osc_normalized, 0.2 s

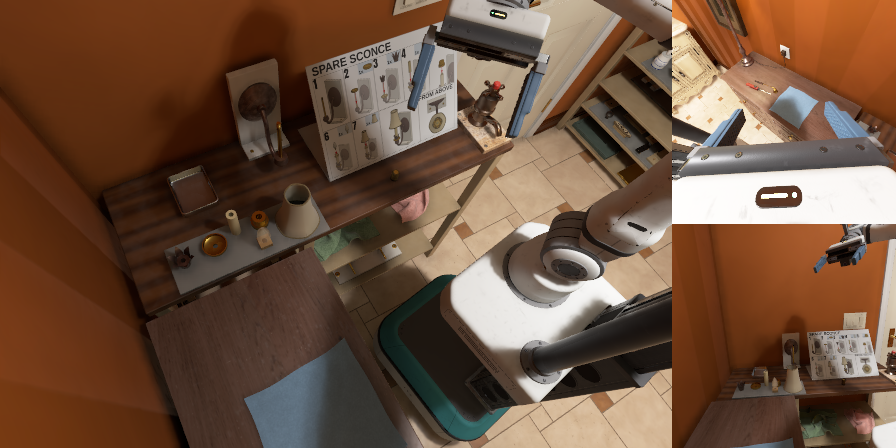R 277 287 580, -48 68 -56, 83 56 -3, 110. Base. Camera 111 641 962, 32 -33 -89, -60 -79 7

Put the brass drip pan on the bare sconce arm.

[0.055, 0.015, -0.146, -0.017, -0.186, 0.090, -1.00, 0.000, 0.000, 0.000]
